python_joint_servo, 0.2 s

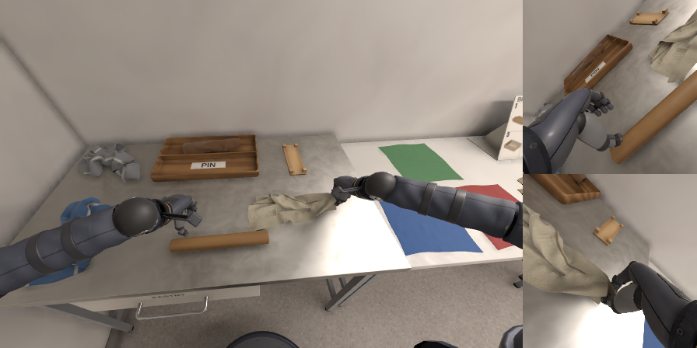R joints 59 67 -83 107 41 -46 55, 532 -315 904, 0 0 -100, 100 7 0, 0, tips 17 38 125, 21 52 126, 8 48 126, -13 47 122, -28 49 109. L joints 49 56 -69 128 32 -73 61, 463 174 955, 0 0 -100, -98 18 0, 50, tips 15 -14 125, 21 -79 126, 4 -80 125, -12 -80 122, -27 -82 109. Torso joints 769. Base. Head -6 46. Camera 130 -8 1481, 69 -7 -72, -10 -100 0
right.servo_j([1.032, 1.172, -1.456, 1.873, 0.707, -0.810, 0.954])
right.gripper.move(0.000)
right.move_thumb(0.017, 0.038, 0.125)
right.move_index(0.021, 0.052, 0.126)
right.move_middle(0.008, 0.048, 0.126)
right.move_ring(-0.013, 0.047, 0.122)
right.move_little(-0.028, 0.049, 0.109)
left.servo_j([0.860, 0.972, -1.200, 2.239, 0.565, -1.282, 1.070])
left.gripper.move(0.050)
left.move_thumb(0.015, -0.014, 0.125)
left.move_index(0.021, -0.079, 0.126)
left.move_middle(0.004, -0.080, 0.125)
left.move_ring(-0.012, -0.080, 0.122)
left.move_little(-0.027, -0.082, 0.109)
torso.move(0.769)
base.move(0.000, 0.000, 0.000)
head.move(-0.099, 0.801)

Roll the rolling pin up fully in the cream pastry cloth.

right.gripper.move(0.001)
right.move_thumb(0.019, 0.069, 0.110)
right.move_index(0.019, 0.033, 0.118)
right.move_middle(0.005, 0.039, 0.121)
left.servo_j([0.905, 0.895, -1.207, 2.173, 0.621, -1.250, 0.956])
left.move_index(0.021, -0.080, 0.126)
head.move(-0.100, 0.803)
